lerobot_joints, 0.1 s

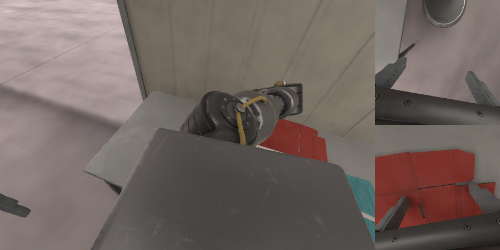R joints 116 131 -144 52 -53 5 -62, -109 -751 815, 0 0 -100, 99 -11 0, 110. L joints 135 1 -87 117 -69 41 -145, 315 -13 1325, 0 0 -100, 0 100 0, 110. Torso joints 877. Base. Head -75 48. Camera 70 -75 1571, 17 -65 -74, -97 -26 0
{"right_j1.pos": 116.3, "right_j2.pos": 130.8, "right_j3.pos": -144.3, "right_j4.pos": 52.2, "right_j5.pos": -52.9, "right_j6.pos": 5.5, "right_j7.pos": -62.5, "right_grip.pos": 100, "left_j1.pos": 135.5, "left_j2.pos": 1.3, "left_j3.pos": -86.5, "left_j4.pos": 116.9, "left_j5.pos": -68.8, "left_j6.pos": 41.5, "left_j7.pos": -144.9, "left_grip.pos": 100, "t1.pos": 876.6, "forward.pos": 0.0, "left.pos": 0.0, "turn_left.pos": 0.0, "pan.pos": -75.0, "tilt.pos": 47.9}

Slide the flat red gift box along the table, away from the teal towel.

{"right_j1.pos": 119.0, "right_j2.pos": 130.8, "right_j3.pos": -142.5, "right_j4.pos": 51.7, "right_j5.pos": -55.3, "right_j6.pos": 2.3, "right_j7.pos": -63.5, "right_grip.pos": 100, "left_j1.pos": 135.4, "left_j2.pos": 1.1, "left_j3.pos": -86.7, "left_j4.pos": 116.7, "left_j5.pos": -68.8, "left_j6.pos": 41.4, "left_j7.pos": -145.0, "left_grip.pos": 100, "t1.pos": 877.4, "forward.pos": -0.2, "left.pos": 0.0, "turn_left.pos": 0.0, "pan.pos": -75.0, "tilt.pos": 47.9}
